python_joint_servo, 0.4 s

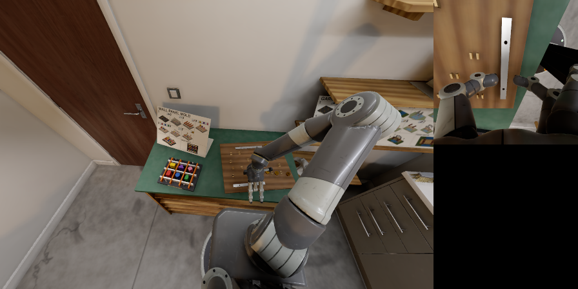R joints 38 50 36 135 -89 32 -131, 401 -16 916, -4 0 -100, -98 -19 4, 28, tips 0 -27 158, 30 124 157, 0 24 160, -30 120 161. Torso joints 930. Base. Camera 14 164 1791, 60 6 -79, 9 -100 0
arm.servo_j([0.664, 0.866, 0.632, 2.348, -1.553, 0.562, -2.280])
arm.gripper.move(0.028)
arm.move_thumb(0.000, -0.027, 0.158)
arm.move_index(0.030, 0.124, 0.157)
arm.move_middle(0.000, 0.024, 0.160)
arm.move_ring(-0.030, 0.120, 0.161)
torso.move(0.930)
base.move(0.000, 0.000, 0.000)

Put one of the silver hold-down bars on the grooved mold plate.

arm.servo_j([0.608, 0.912, 0.580, 2.328, -1.645, 0.549, -2.178])
arm.move_thumb(0.000, -0.026, 0.158)
arm.move_ring(-0.030, 0.125, 0.157)
